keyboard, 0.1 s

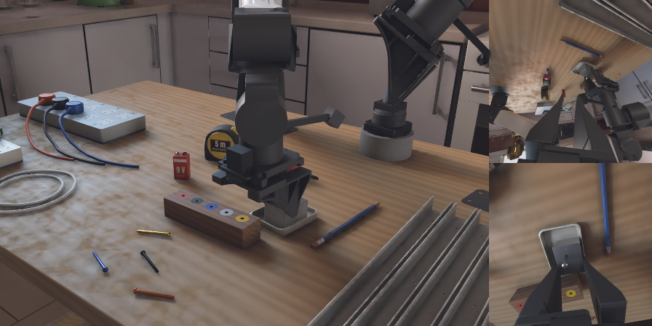R 55 343 649, 2 100 2, 70 0 -72, 40. L 220 202 706, -61 79 3, -40 -27 -87, 23. Camera 377, 0 39 92, 100 0 0

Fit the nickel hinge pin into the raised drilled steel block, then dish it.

R> z11
